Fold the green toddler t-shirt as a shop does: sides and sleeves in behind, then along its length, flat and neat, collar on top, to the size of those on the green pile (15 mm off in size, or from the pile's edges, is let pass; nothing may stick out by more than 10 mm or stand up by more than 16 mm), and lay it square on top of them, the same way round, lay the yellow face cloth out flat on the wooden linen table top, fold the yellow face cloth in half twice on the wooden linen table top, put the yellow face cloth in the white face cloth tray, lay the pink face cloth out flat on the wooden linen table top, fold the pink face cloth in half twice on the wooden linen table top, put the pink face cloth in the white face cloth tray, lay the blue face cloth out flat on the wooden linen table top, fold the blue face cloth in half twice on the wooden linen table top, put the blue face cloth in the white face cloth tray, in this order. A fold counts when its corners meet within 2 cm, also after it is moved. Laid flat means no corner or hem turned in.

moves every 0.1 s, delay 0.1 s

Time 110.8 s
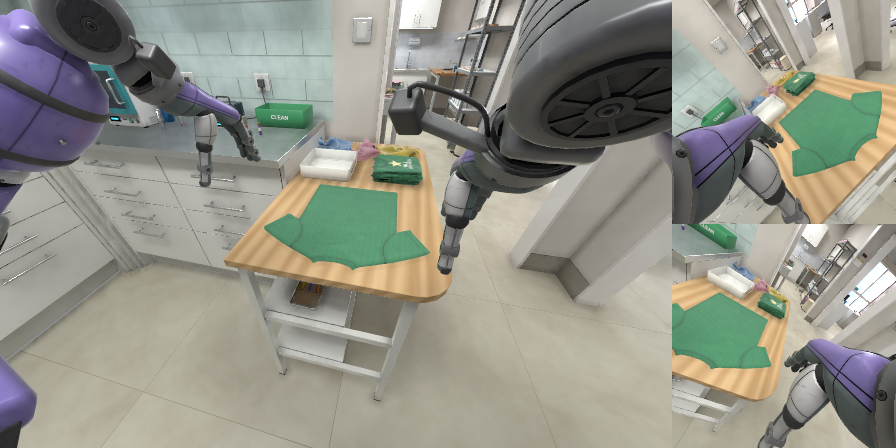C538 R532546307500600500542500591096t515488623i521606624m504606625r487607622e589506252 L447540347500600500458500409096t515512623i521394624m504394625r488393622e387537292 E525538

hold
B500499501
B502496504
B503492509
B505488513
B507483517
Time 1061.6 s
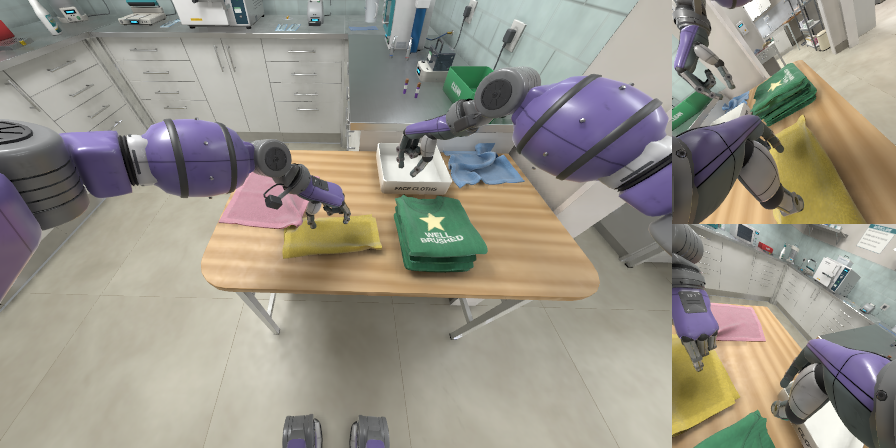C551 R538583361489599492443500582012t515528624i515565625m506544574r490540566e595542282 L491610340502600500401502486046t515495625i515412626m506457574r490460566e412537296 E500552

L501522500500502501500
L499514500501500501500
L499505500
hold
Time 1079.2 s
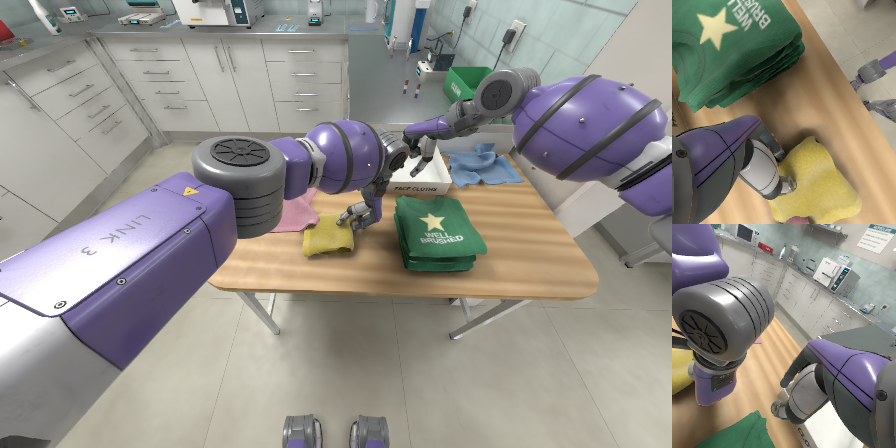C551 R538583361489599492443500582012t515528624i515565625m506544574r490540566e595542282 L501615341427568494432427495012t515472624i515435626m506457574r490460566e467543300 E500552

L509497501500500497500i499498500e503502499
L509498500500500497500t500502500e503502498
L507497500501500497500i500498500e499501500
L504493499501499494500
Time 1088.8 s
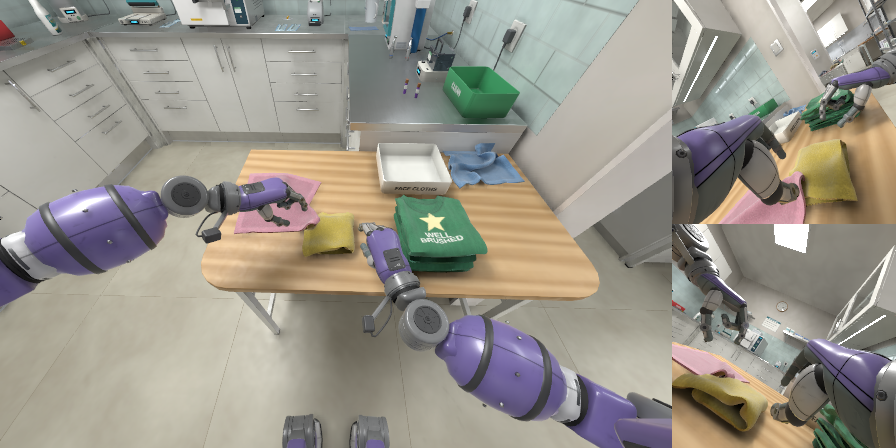C551 R510607325474563573487422562016t515525624i515569625m506544574r490540566e591587237 L470600339539591516422542454026t515481624i515425625m506457574r490460566e384555265 E500552

R502499494499499500500 L517495504492509513500t500502500i500498500
R502499493499499500500e506495499 L518497504493508515500t500502500
R501499493500498500500e506494500 L519498503495506516500t500502500i500498500
R501499493500498500500 L521499503497506516500t500502500
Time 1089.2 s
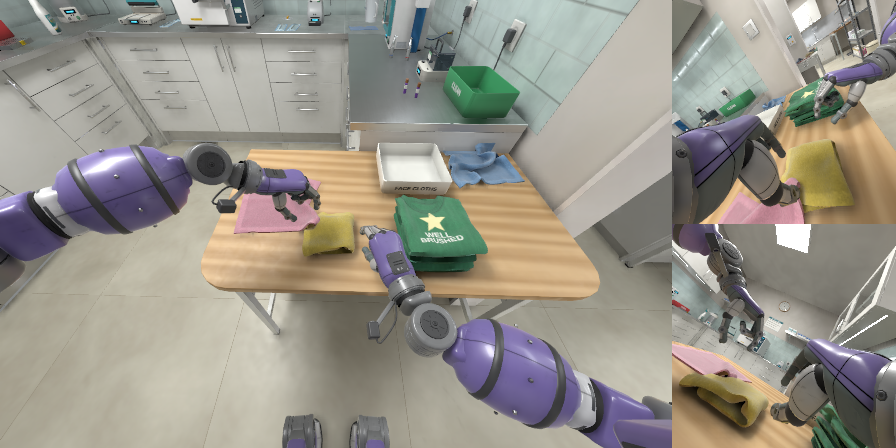C551 R511606323473564572486423562016t515525624i515569625m506544574r490540566e593585237 L476599340522598503411521461029t515483624i515423625m506457574r490460566e391549277 E500552

R502499493 L521500503497506517500t500502500i500498500
R502499493499499500500 L521501504497506517500
R502499494499499500500 L522501504497506517500t501502500i500498500
R502500494499498500500 L522501504497506517500
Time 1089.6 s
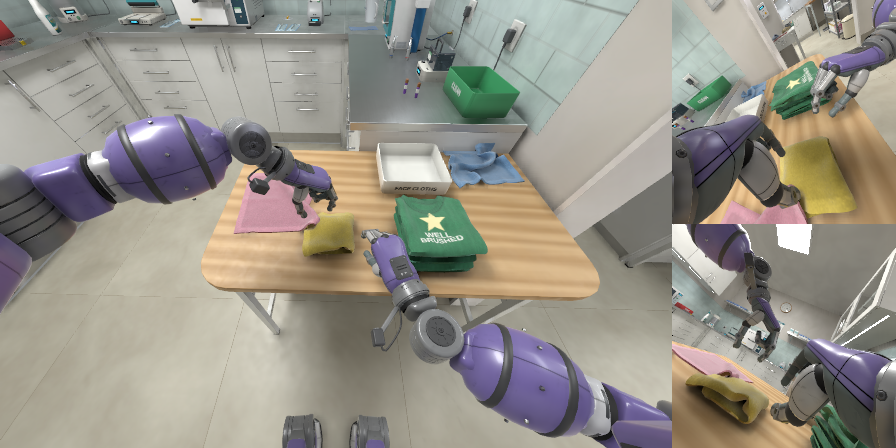C551 R512606320471564571484423562016t515525624i515569625m506544574r490540566e595583236 L484599341498600498405498468032t515485624i515421625m506457574r490460566e402544289 E500552

R502500493 L522501504497506517500t500502500i500498500
R501499493 L521502503497506516500t500502500
R501499493499499500500 L520503503497506516500t500502500i500498500
R502499494499498499500 L520503503497506516500
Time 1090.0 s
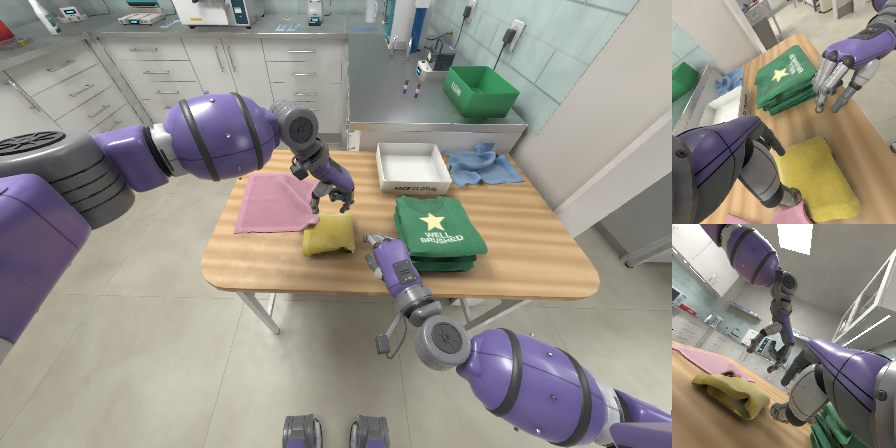C551 R512606317470565570483424563016t515525624i515569625m506544574r490540566e598582234 L493600342472596494407471478035t515488624i515419625m506457574r490460566e424539300 E500552

R502499494 L519503503497505516500t500502500i500498500
R501499494500499500500 L517504502498505515500
R501499494500499500500 L516504502498505514500t500502500i500498500
R502500495499499500500 L514505502498505514500i500499500
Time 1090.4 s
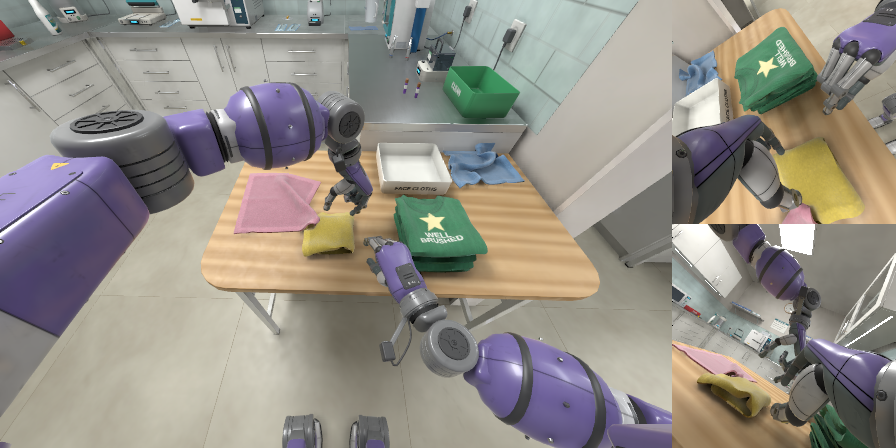C551 R513605314469565569481424563016t515525624i515569625m506544574r490540566e599580233 L499601343451587493414451486038t515490624i515417625m506457574r490460566e442537304 E500552

R502499495499499500500 L513505502498505513500
R501499495 L511508501498504512500
R501499495500499500500 L510512501499504512500
R501500496 L509519500499503511500
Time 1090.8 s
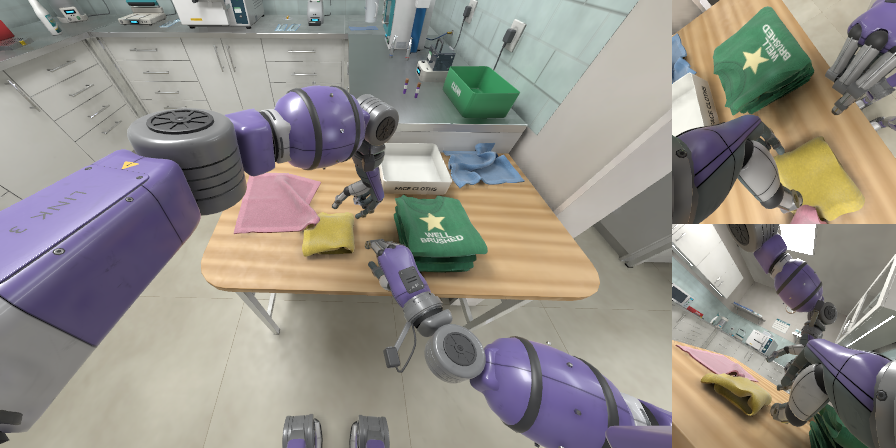C551 R513605312469566568481425563016t515525624i515569625m506544574r490540566e601579232 L503604344436577494424436493039t515490624i515416625m506457574r490460566e459538303 E500552

R501500496499499500500 L508525501500503510500e541519486
R501500496499499500500 L506527501500503509500e542522483
L505524500500502507500
R500500498500499500500 L503514500500502504500
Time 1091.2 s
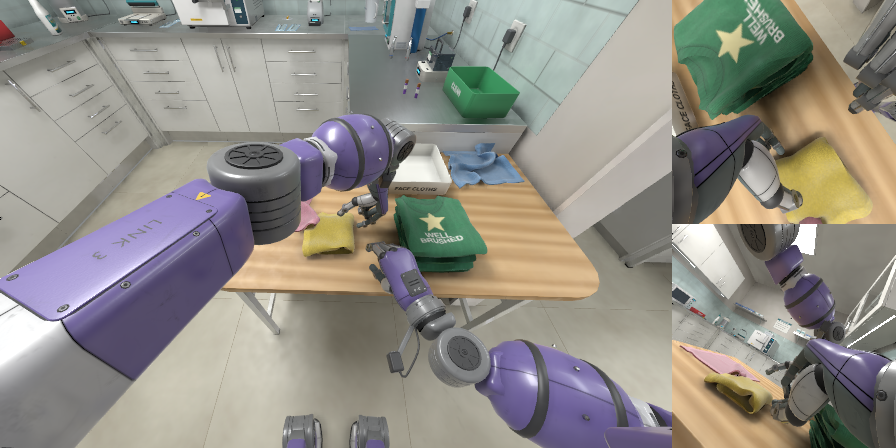C551 R514605311468567567480426564016t515525624i515568625m506544574r490540566e601578231 L505613344428569496431427496039t515490624i515416625m506457574r490460566e472544298 E500552

L501505500
hold
hold
L498501501t500499500i500501500
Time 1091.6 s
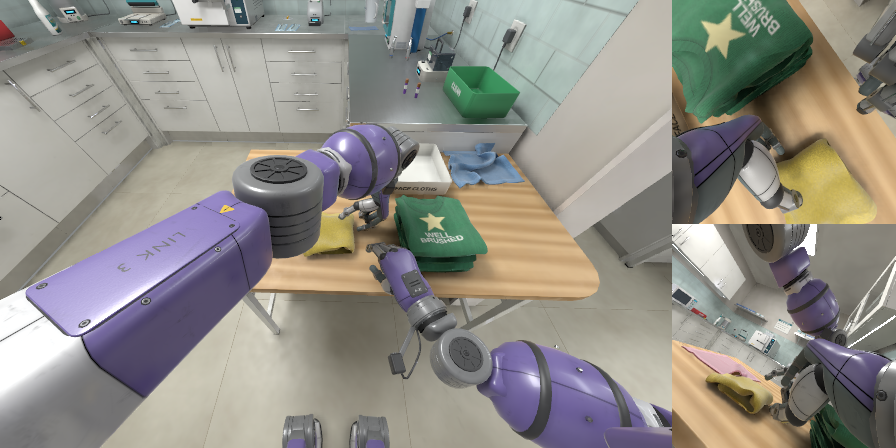C551 R514605310467566567479426564016t515525624i515569625m506544574r490540566e602577231 L505615344426567497433426497039t515490624i515416625m506457574r490460566e479546295 E500552

L496502501t500494500i500505500m500500499r500500499
L495502501t500498500i500502500m501500500r500499500
L494502500500499500500t500497500i500503500
L495502500t500493499i500507499m500500498r500500498
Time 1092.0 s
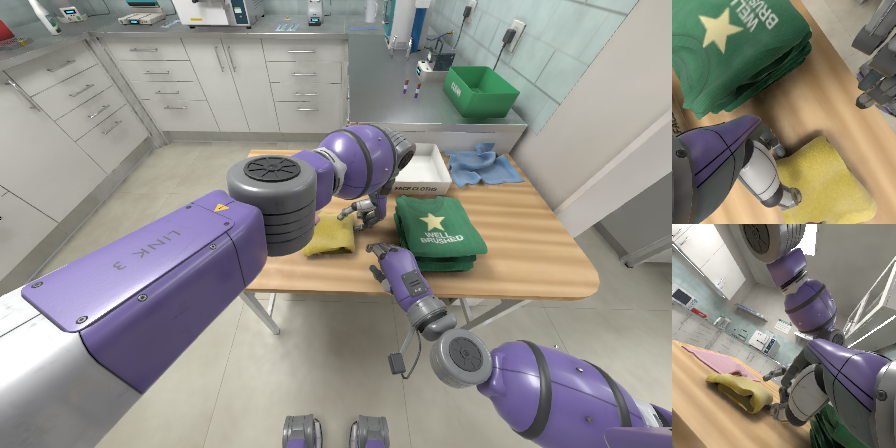C551 R514605310467566567479426564016t515525624i515569625m506544574r490540566e602577231 L504615344426567497433426496034t515487624i515419625m506457574r490460566e477546296 E500552

L495502500t500496500i500504500m500500501r500501500
L497502500t500497500i500504500m500500501
L498502500
L498502501t500499500i500502500
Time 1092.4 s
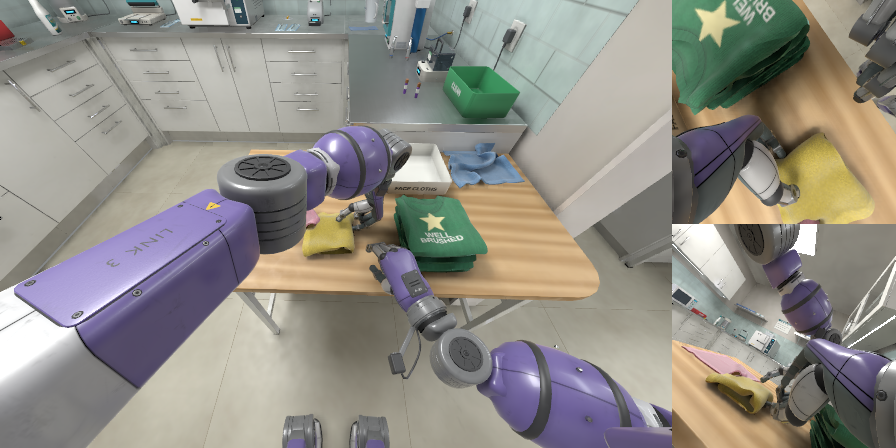C551 R514605310467566567479426564016t515525624i515569625m506544574r490540566e602577231 L502616344426567496433426496027t515483624i515424625m506457574r490460566e474547297 E500552

L498502501t500494499i500506499m500500498r500499499
L498502500t500496500i500502500m499500500r500499500
L499502500i500503500
L500502500t500500501i500500501m500500501r500500501
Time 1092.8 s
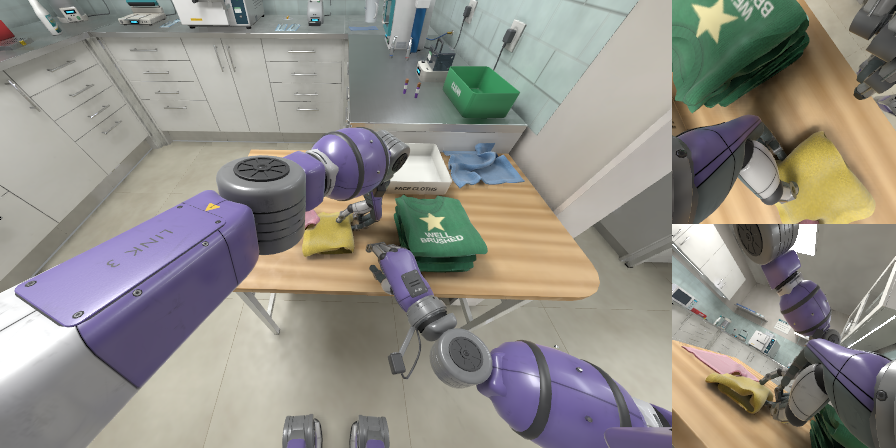C551 R514605310467566567479426564016t515525624i515569625m506544574r490540566e602577231 L501617344426567496433426496021t515478624i515428625m506457573r490459565e473547297 E500552

L501502500i500501500
L502502500t500494499i500506499m500499499r500500499
L502502500t501489498i501511498m500500497r500500497
L502502500t501488498i501511498m500500497
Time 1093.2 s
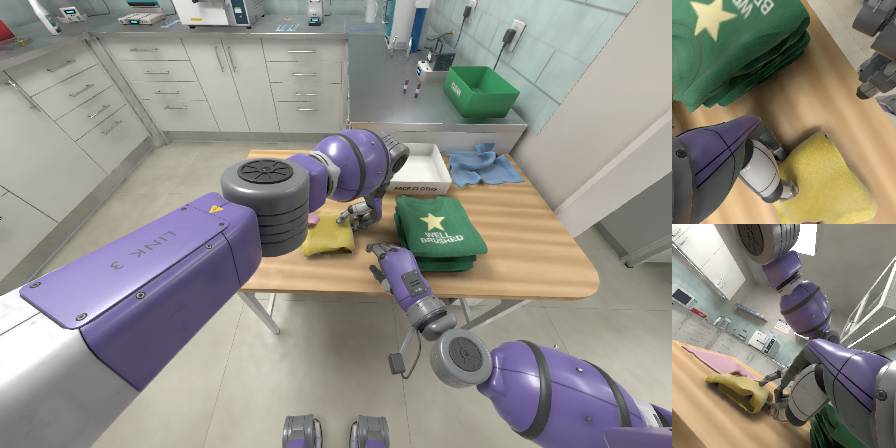C551 R514605310467566567479426564016t515525624i515569625m506544574r490540566e602577231 L502618345426567496433426496017t515476624i515431625m506457573r490459565e474547296 E500552

L502502500t501491498i501509498m500500497r500500497
L502502500t500494499i501506499m500500497r500500497
L502502500t500496499m500500497
L502502500t500496499i500504499m500500497r500500497
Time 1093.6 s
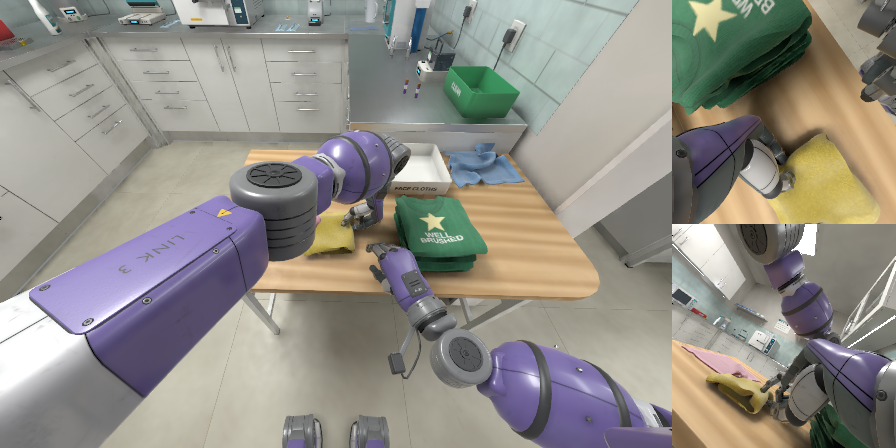C551 R514605310467566567479426564016t515525624i515569625m506544574r490540566e602577231 L503619345426567496433426496002t516466622i517441623m506457568r490459561e477548295 E500552

L502502500t500495499i500505499m500500497
L502502500m500500497r500499497
Lt500495499m500500497
L502501500t500494499i501505499m500499498r500499498
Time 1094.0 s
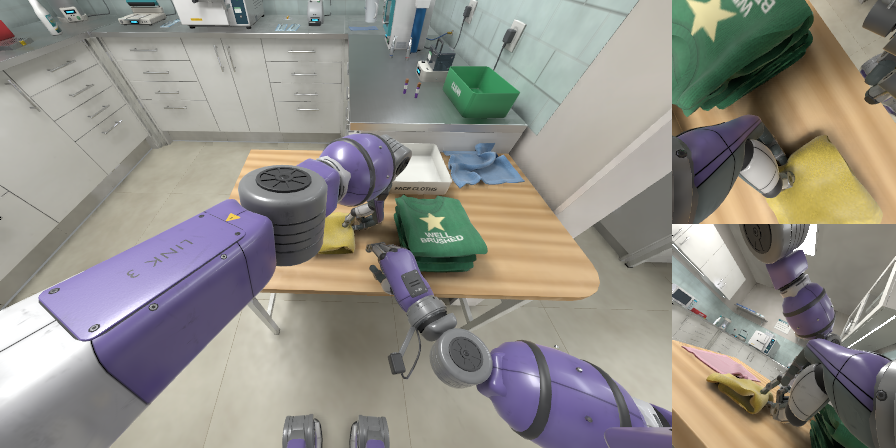C551 R514605310467566567479426564016t515525624i515569625m506544574r490540566e602577231 L503620344426567496433426496000t516465623i516443623m506457565r490459558e480548294 E500552

L501501500r500499498
L502501500t500494499i501506499m500499499
L501501500t500493498m500499499r499499499
L502501499i500507498
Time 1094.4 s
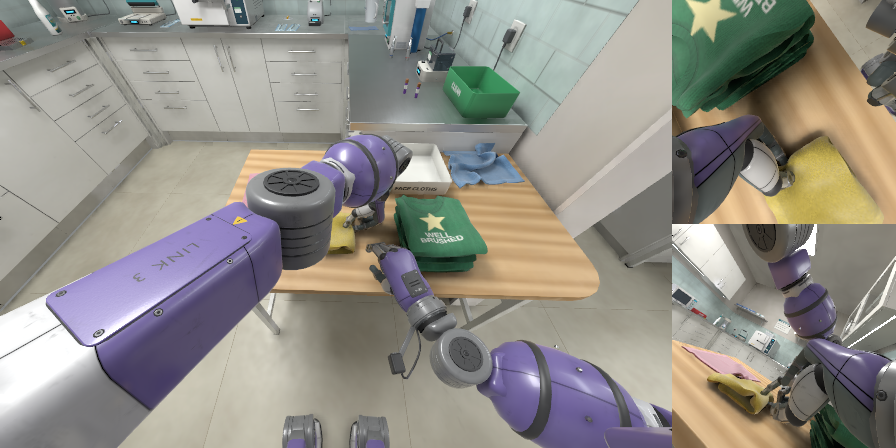C551 R514605310467566567479426564016t515525624i515569625m506544574r490540566e602577231 L504620345426567496433426496000t516464623i517443624m506455563r490457556e482548292 E500552

Lt501492498i501507498
L501501500
hold
Lt500491497i501508497
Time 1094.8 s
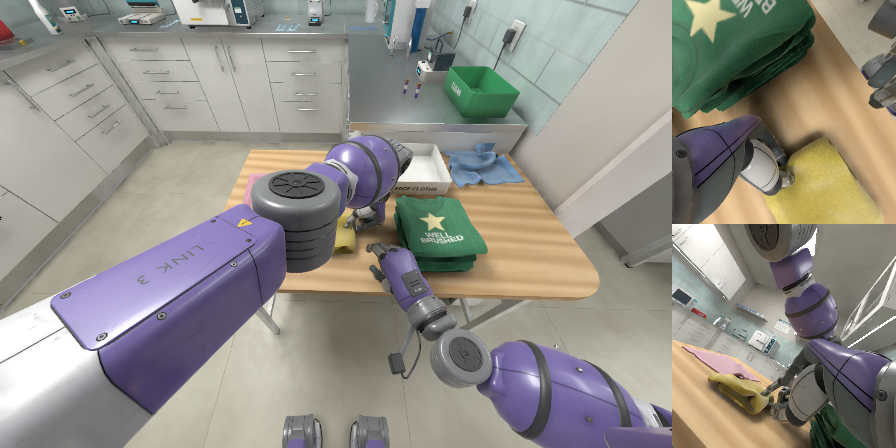C551 R514605310467566567479426564016t515525624i515569625m506544574r490540566e602577231 L504620344426567496433426496000t516464623i517444624m506455562r489457555e483548292 E500552

hold
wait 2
L500497501500500499500
L499493501500500498500
L497490501500500497500e470500514
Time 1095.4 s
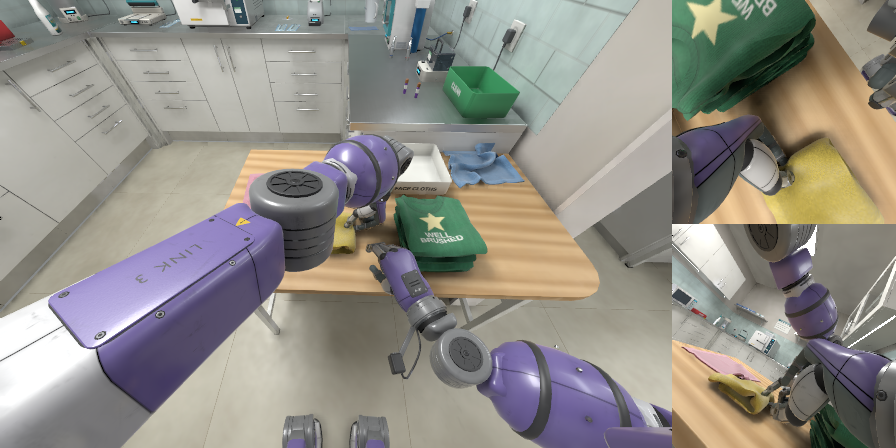C551 R514605310467566567480426564016t515525624i515569625m506544574r490540566e602577231 L504619345426568496432426496000t515464623i516444624m506455562r489457555e482548292 E500552

L496488501500500496500e470501513
R500500500 L496487500499500495500e472499511
L495487500499500495500
L495486500500500495500
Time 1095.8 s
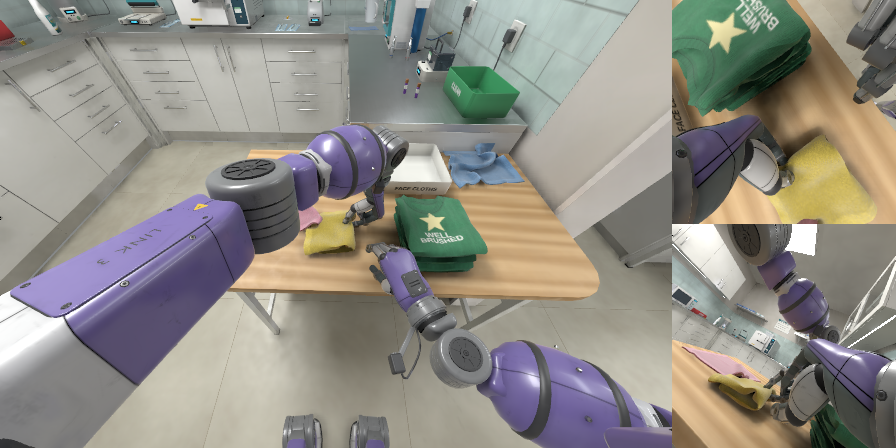C551 R514605310467566567479426564016t515525624i515569625m506544574r490540566e602577231 L503615345431572496428430497000t515463623i516444624m506455562r489457555e471548297 E500552

L495486500500500495500t501492498
L494486500500500494500
L493487500500500494500
L493487500500500494500
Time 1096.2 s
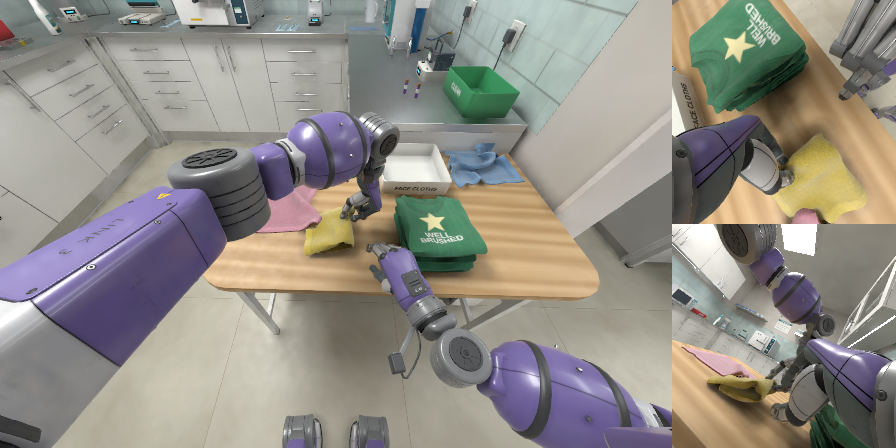C551 R514605310467566567480426564016t515525624i515569625m506544574r490540566e602577231 L501609345436577497423436496000t515463623i516444624m506455562r489457555e460547301 E500552

L493487500500500494500
L493488500500500493500
L492489500500500493500
L491489500500500493500
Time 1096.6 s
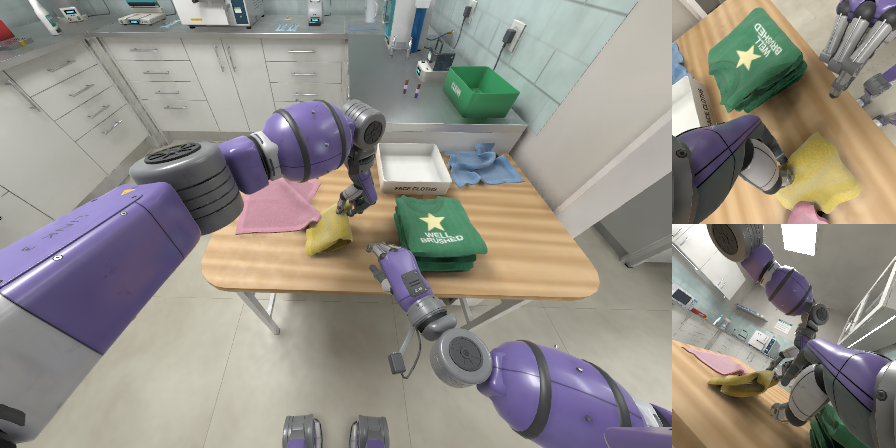C551 R514605310467566567479426564016t515525624i515569625m506544574r490540566e602577231 L499604345444583497418444496000t515463623i516443624m506455562r489457555e451546302 E500552

L491490500500500493500
L492491500500499493500
L492491500500499493500
L492492500500500494500
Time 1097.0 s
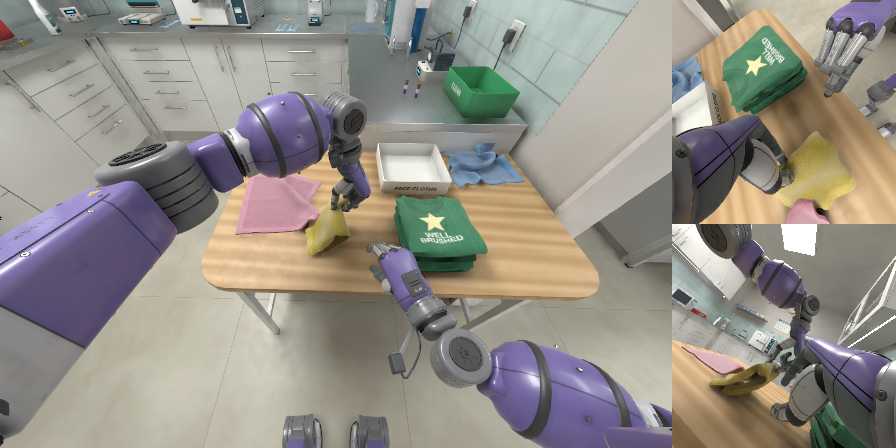C551 R514605310467566567479426564016t515525624i515569625m506544574r490540566e602577231 L495600345453588497412453495000t515463623i516443624m506455562r489457555e440546302 E500552

L491492500500500494500
L492493500500500494500
L492493500500500494500
L493495500500500494500
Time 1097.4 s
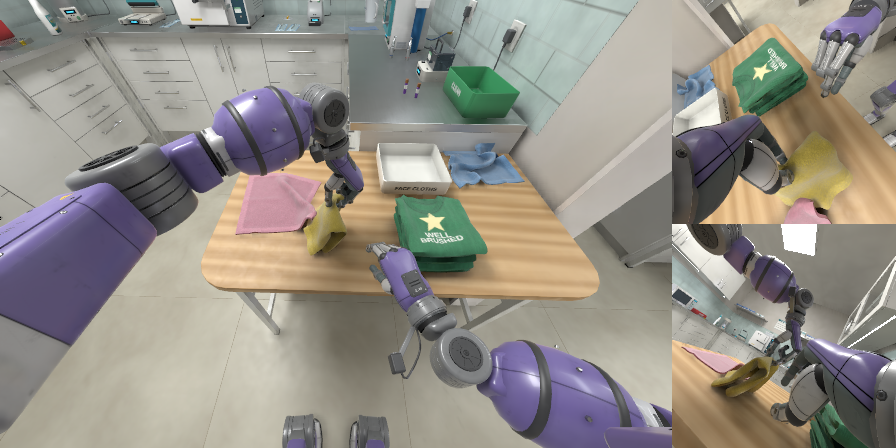C551 R514605310467566567479426564016t515525624i515569625m506544574r490540566e602577231 L493598345460592498409460496000t515462623i516443624m506455562r489457555e434546301 E500552

L493495500500500494500
L494496500500500494500
L494496500500500495500
L494497500500500496500
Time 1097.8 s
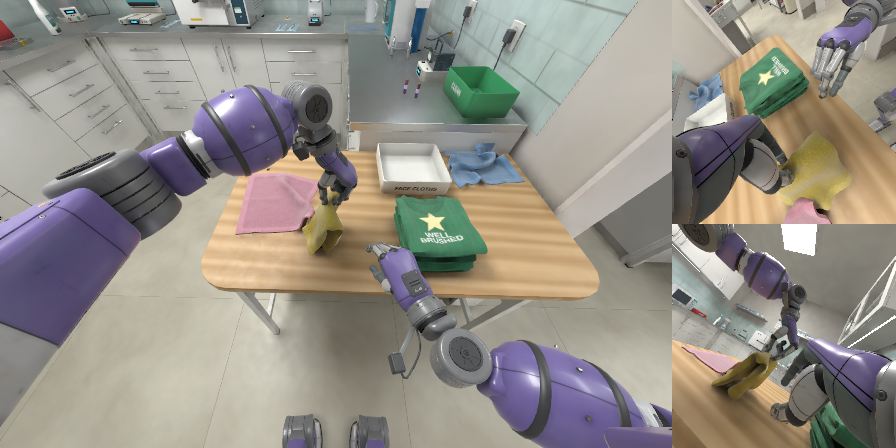C551 R514605310467566567479426564016t515525624i515569625m506544574r490540566e602577231 L490596345468595498405468495000t515462623i516443624m506455562r489457555e429547300 E500552

L495497500500500496500e490499498
L496498500500500496500e490499497
L496498500500500497500
L497499500500500498500
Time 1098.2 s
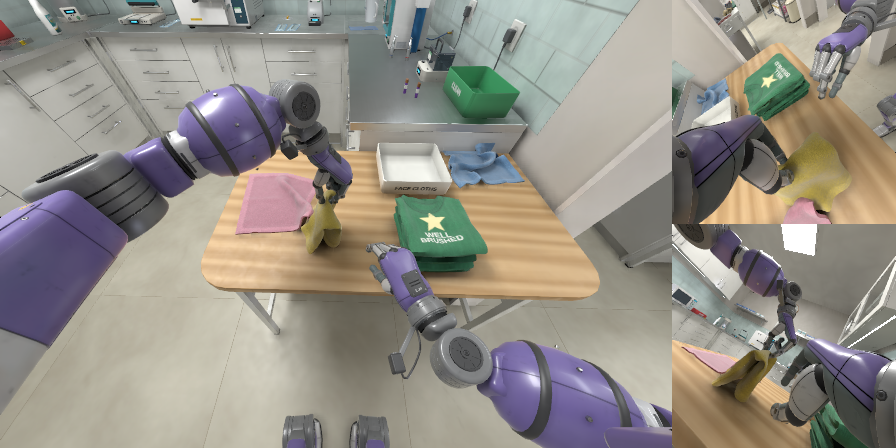C551 R514605310467566567479426564016t515525624i515569625m506544574r490540566e602577231 L488595345473596498404473496000t515462623i516443624m506455562r489457555e425547299 E500552

hold
hold
hold
hold
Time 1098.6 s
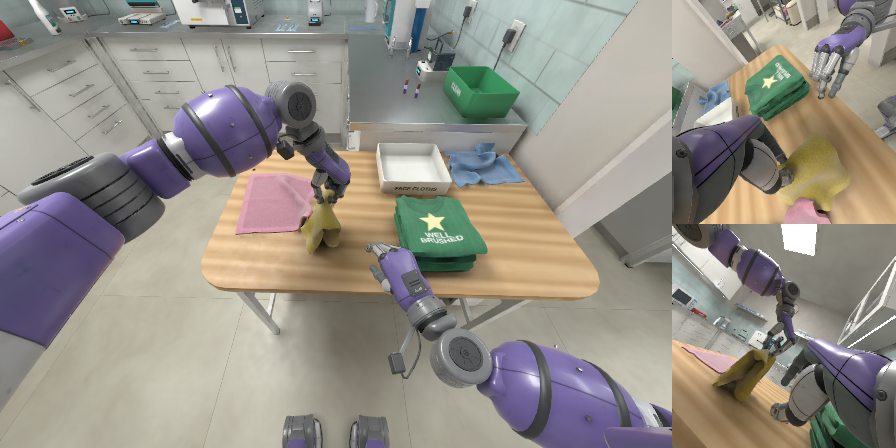C551 R514605310467566567479426564016t515525624i515569625m506544574r490540566e602577231 L488595345474597498404474496000t515462623i516443624m506455562r489457555e423548298 E500552

hold
hold
hold
hold
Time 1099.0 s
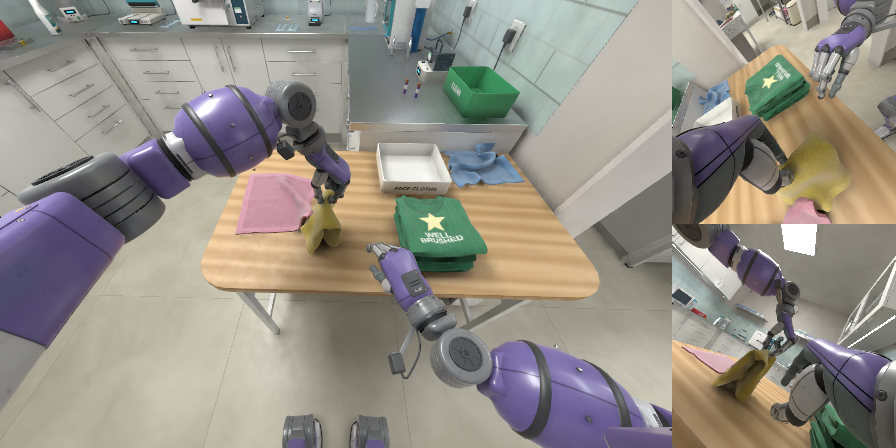C551 R514605310467566567479426564016t515525624i515569625m506544574r490540566e602577231 L488595345474597498404474495000t515462623i516443624m506455562r489457555e423548298 E500552

hold
hold
hold
hold
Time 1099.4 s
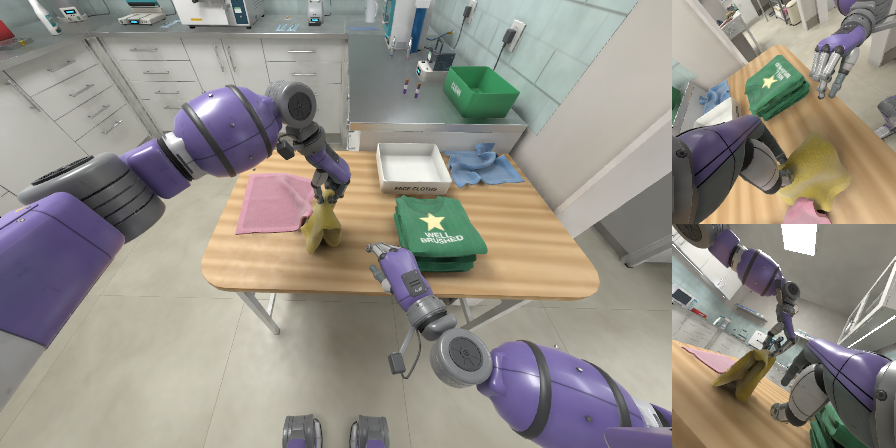C551 R514605310467566567479426564016t515525624i515569625m506544574r490540566e602577231 L488595345474597498404474495000t515462623i516443624m506455562r489457555e423548298 E500552

R499500500501502499500 L500499500
R499501500502504498500 L499498500500500499500
R498502500503506498500 L499497500500500498500
R498502500504507497500 L498497500500500498500
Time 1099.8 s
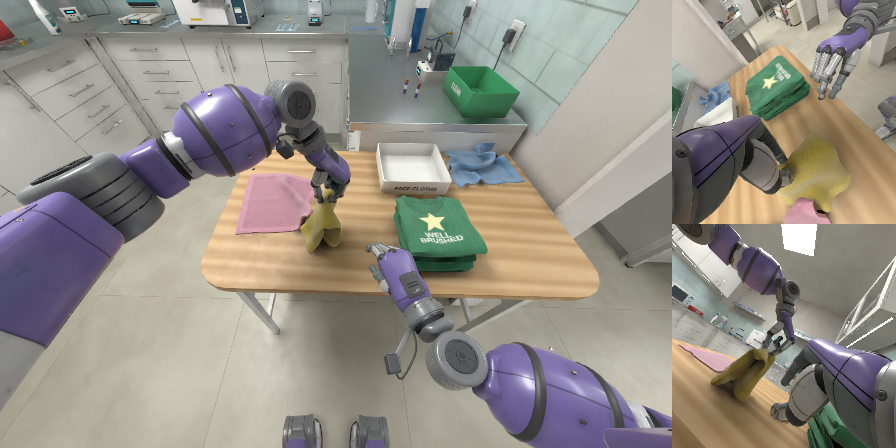C551 R514605310471566570480425563016t515525624i515569625m506544574r490540566e601579231 L488594345475597498403475495000t515462623i516443624m506455562r489457555e423548298 E500552

R497502501505508497500 L498497500500500498500
R497502501505509496500 L498496499501500497500
R496502501505509496500e483515498 L498496499501500497500
R496502500505510496500 L498496500500500497500
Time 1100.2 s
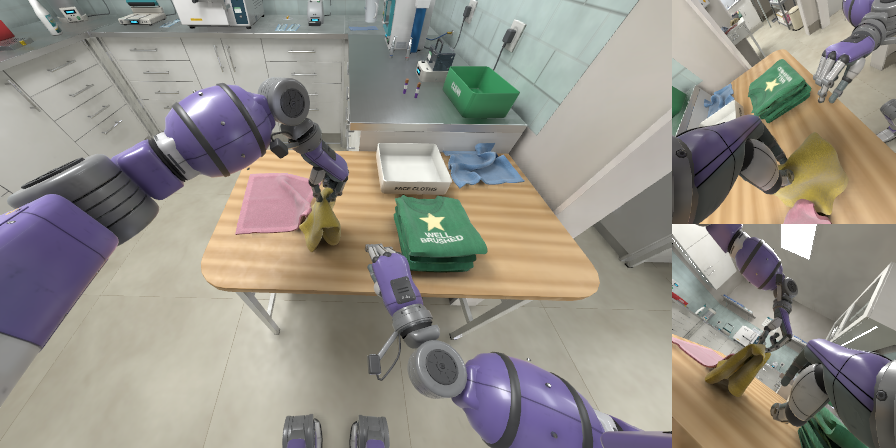C551 R513606311482562577484421560016t515525624i515569625m506544574r490540566e595585228 L487593345478598499403478495000t515462623i516443624m506455562r489457555e421548297 E500552

R496502500505510496500 L498496500500500497500
R496503501506510496500 L497496500500500497500
R496503501506510496500 L497495500500500497500
R496503501506510496500 L498495500500500497500
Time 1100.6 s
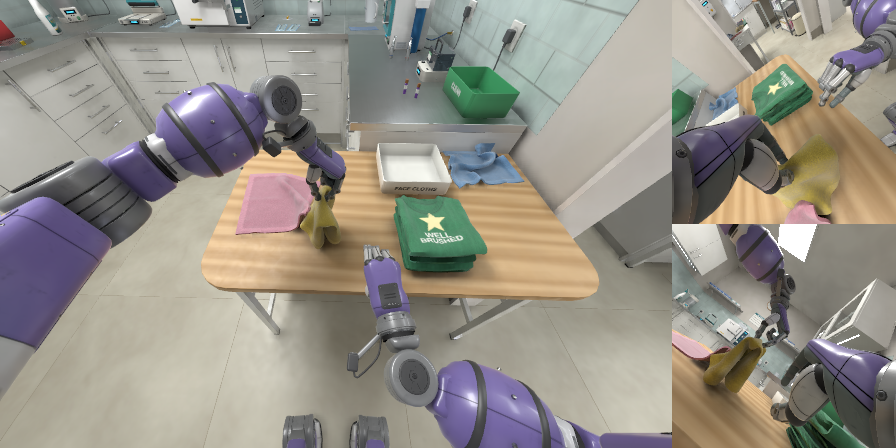C551 R512607312497556583488418555016t515525624i515569625m506544574r490540566e587591227 L486591345482598499402482495000t515462623i516443624m506455562r489457555e419548297 E500552

R496502501505511496500 L498495499500500497500
R496502501505510496500 L498496499500500497500
R496503501505510496500 L497496500500500497500
R497503501505509496500 L498496500500500497500
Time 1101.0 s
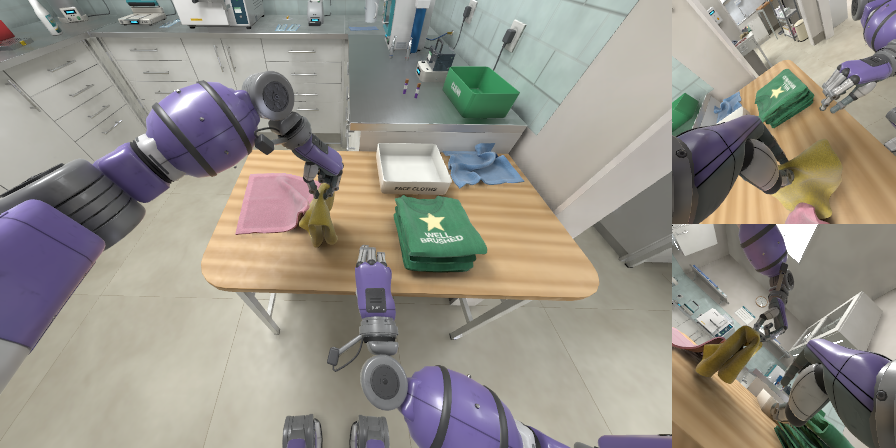C551 R511607312512550586491414551016t515525624i515569625m506544574r490540566e577597225 L486589345486599499401486495000t515462623i516443624m506455562r489457555e417548296 E500552

R497502501505508496500 L498496500
R497502501504507497500 L499497500501500498500
R498502501503506498500 L499497500501500498500
R498501501503505498500 L499498500500500498500
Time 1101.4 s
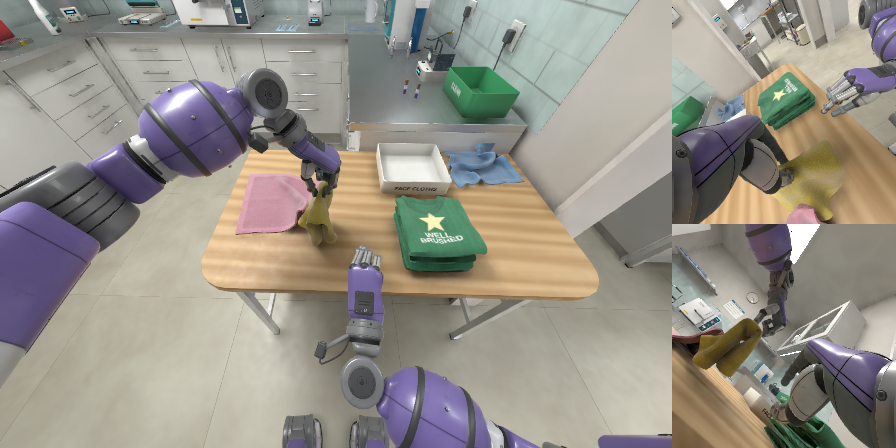C551 R510608313524543587492412546016t515525624i515569625m506544574r490540566e569600225 L485588345490599500401490495000t515462623i516443624m506455562r489457555e416549295 E500552

hold
R499500500 L499500500
hold
hold
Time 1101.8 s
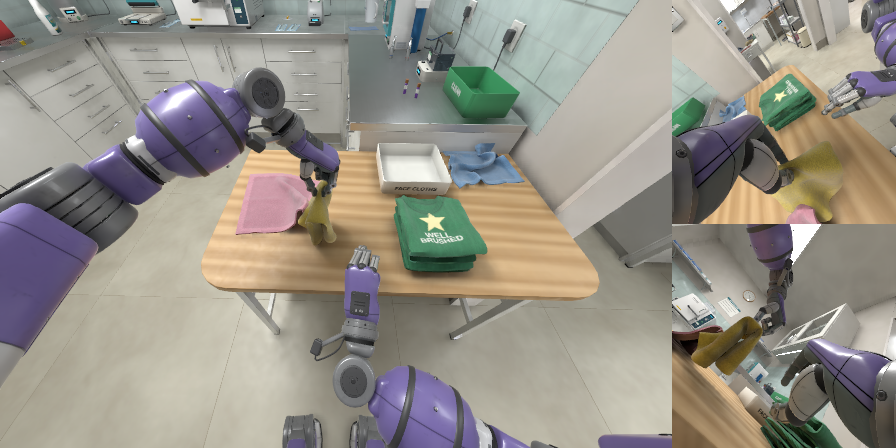C551 R510608313528541587492411544016t515525624i515569625m506544574r490540566e566601225 L485588345491600500401491495000t515462623i516443624m506455562r489457555e415549295 E500552

hold
hold
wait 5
L495500500500500499500
L490500499500499498500
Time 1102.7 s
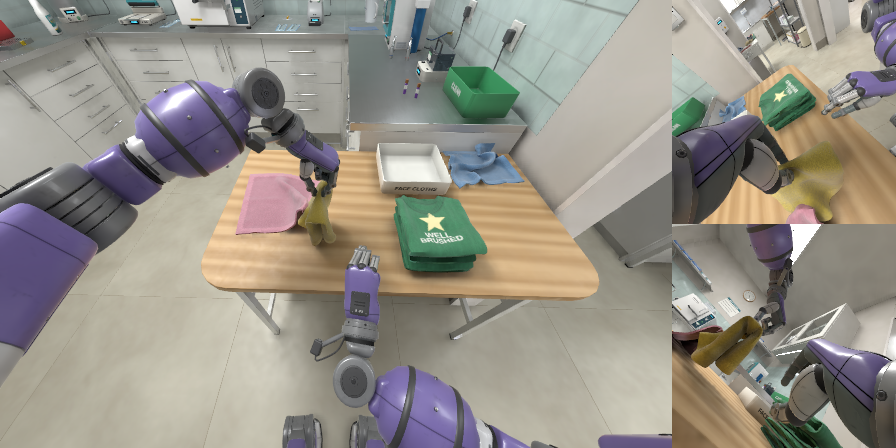C551 R510608313528541587492411545016t515525624i515569625m506544574r490540566e566601225 L485588345491600500401491495000t515462623i516443624m506455562r489457555e415549295 E500552

L487501499500499497500
L487502499500500496500
L488503499500500496500
L490503499500500496500
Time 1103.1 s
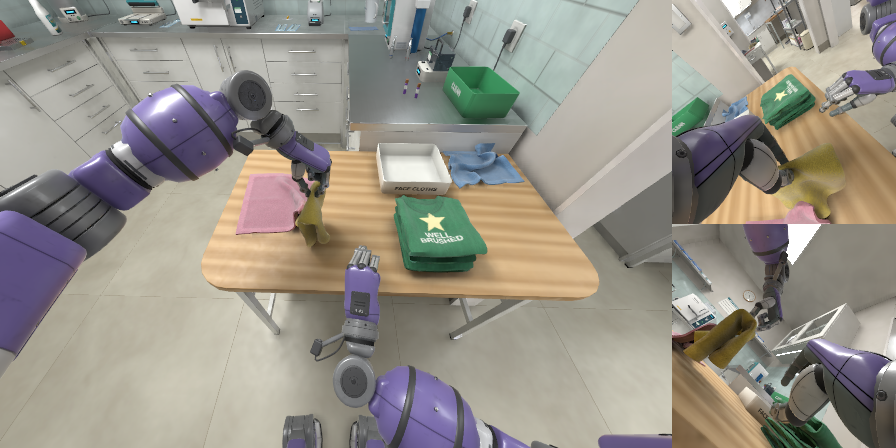C551 R510608313528541587492411544016t515525624i515569625m506544574r490540566e566601225 L480588344495600500400495495000t515462623i516443624m506455562r489457555e411550292 E500552

L494503499
L498505500500500500500
L502507500500500503500
L505509500500500505500
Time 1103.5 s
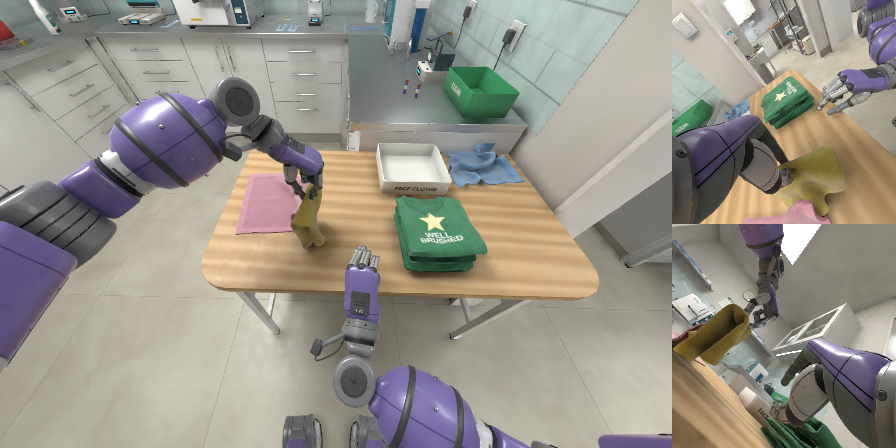C551 R510608313528541587492411544016t515525624i515569625m506544574r490540566e566601225 L478590344498600500400498494000t515462623i516443624m506455562r489457555e409552290 E500552

L507510500500500506500
L508511500500500506500
L509511500500500507500
L510510500500500507500
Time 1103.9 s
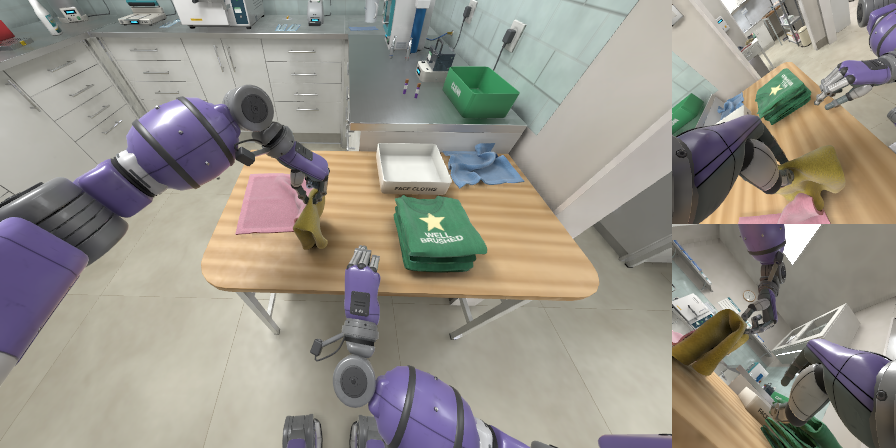C551 R510608313528541587492411544016t515525624i515569625m506544574r490540566e566601225 L480594344491600500401491495000t515462623i516443624m506455562r489457555e412552292 E500552

L510508500500500507500
L511507500500500506500
L511506500500500507500
L512506500500500507500t501492497
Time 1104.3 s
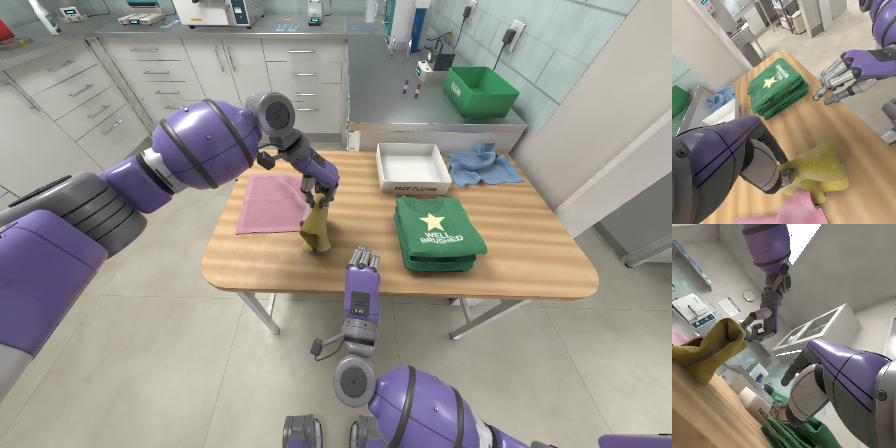C551 R510608313528541587492411545016t515525624i515569625m506544574r490540566e566601225 L483597344481598499402481495000t515462623i516444624m506455562r489457555e417552295 E500552

L514506500499500507500
L514507501499500507500
L514507501500500507500e520494508
L514507500500500507500
